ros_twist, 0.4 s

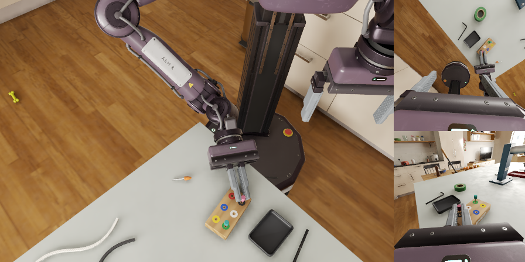R 546 -158 46, 95 22 -23, 22 -97 0, 9. L 512 -24 308, 0 0 -100, 0 -100 0, 110. Camera 840 -260 717, -57 -1 -82, -3 100 1

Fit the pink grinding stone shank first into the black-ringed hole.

right_twist: {linear: {x: 0.001, y: 0.001, z: -0.009}, angular: {x: 0.00, y: 0.00, z: 0.00}}
right_gripper: {position: 0.000}
left_twist: {linear: {x: 0.000, y: 0.000, z: 0.000}, angular: {x: 0.00, y: 0.00, z: 0.00}}
left_gripper: {position: 0.110}
